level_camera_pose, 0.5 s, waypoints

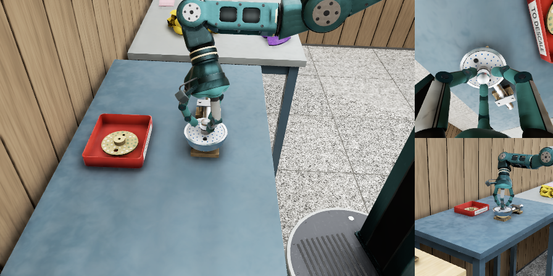R 6 520 668, 0 100 0, -44 0 90, 33, tips 0 -23 152, 22 13 152, -22 13 152. Base. Camera 606, 1 65 76, 100 -2 0
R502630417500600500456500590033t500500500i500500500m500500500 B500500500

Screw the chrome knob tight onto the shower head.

R502630417500600500457500590007t500510496i487492494m514492494
